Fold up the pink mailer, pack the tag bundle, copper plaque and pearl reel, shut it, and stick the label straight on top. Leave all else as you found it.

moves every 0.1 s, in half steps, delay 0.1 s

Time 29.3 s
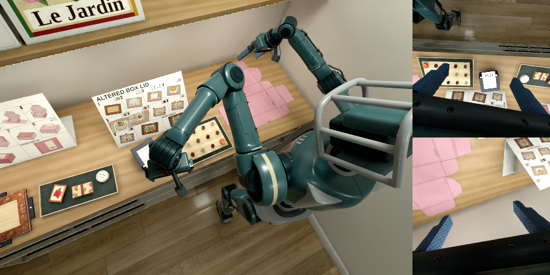C566 R568676436454587517419467451110e648660390 L488667291500600500403501475110e528620354

R609600617517510499500e523584483
R624618601514512491500e523582478
R634628584509512487500e523576474
R634630561505510482500e522566472
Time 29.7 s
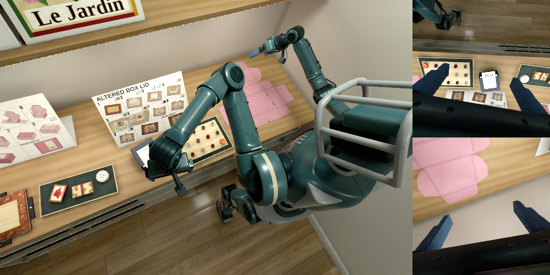C566 R591698459457586529416474453110e653677387 L488667292500600500403501475110e528620354

R630628539502508479500e522560472
R619620520500506480500e520554473
R605606509498504481500e517544475
R586584500497504484500e512534479
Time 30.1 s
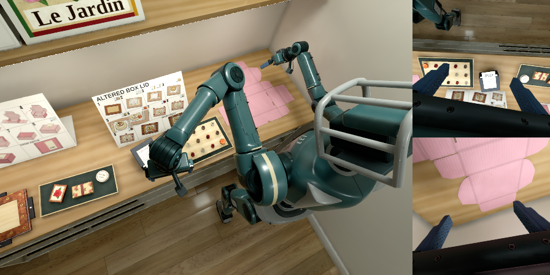C566 R618724466470590531411486457110e657690381 L488667292500600500403501475110e528620354

R562560496499502487500e509524485
R538536496498502492500e507514490
R517516499
R504504498499500498500
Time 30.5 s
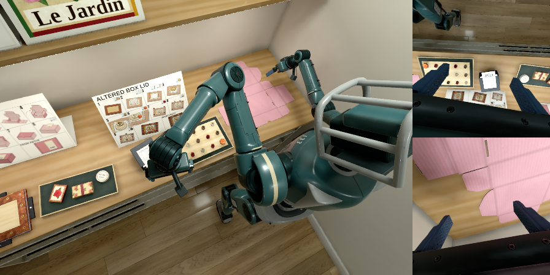C566 R629735466478593529410492458110e660695378 L488667291500600500403500475110e528620354

hold
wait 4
R498500501
hold
hold
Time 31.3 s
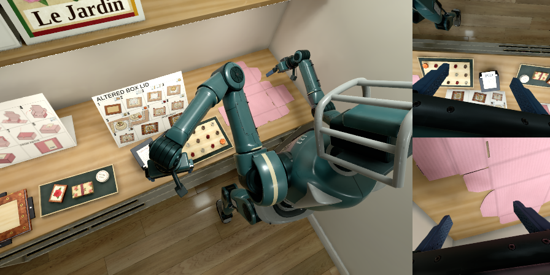C566 R629735466478593529410492458110e660695378 L488667291500600500403500475110e528620354

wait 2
L497500497499502503500
L492498497498504505500e495512503
L485498496497506508500e486524504
L479496492497508512500e480532505
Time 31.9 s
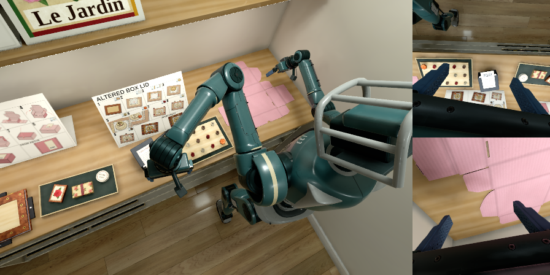C566 R629735466478593529410492458110e660695378 L487667291498600500403498477110e528621354

L475494489496512515500e478536506
L470490487493516519500e476542505
L465484486488520521500e473550504
L460480485483524525500e473560504
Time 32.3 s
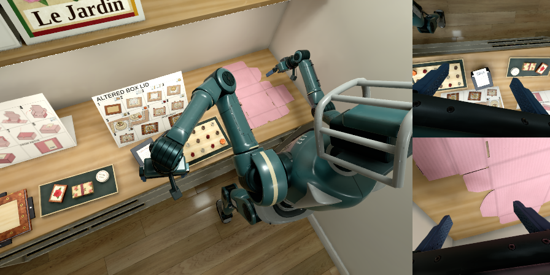C566 R629735466478593529410492458110e660695378 L481665289486599496402485486110e524628355

L456474485480530529500e470566501
L451466485474536530500e464572493
L449456486468540530500e462578489
Re499502498 L448448493460546532500e464584484
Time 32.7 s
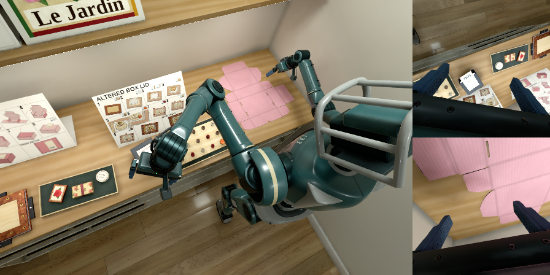C566 R629735466478593529410492458110e660695378 L471659285464592486407466513110e517642355

L450440501451552532500e465584477
L450434512441558530500e463592468
L453428526431562527500e464592460
L458426543424564526500e463592449
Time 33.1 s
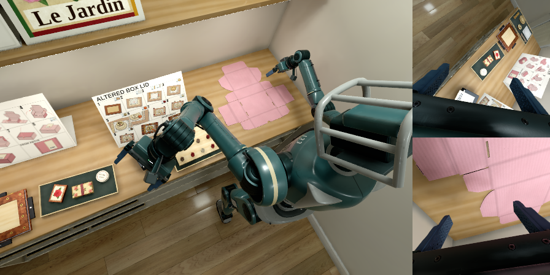C566 R629735466478593529410492458110e659695378 L461646286437573473430462561110e509660350

L466424564419564524500e464586442
L474422587415558526500e463580429
L484424613420550533500e460572417
L497436631441538538500e457556412
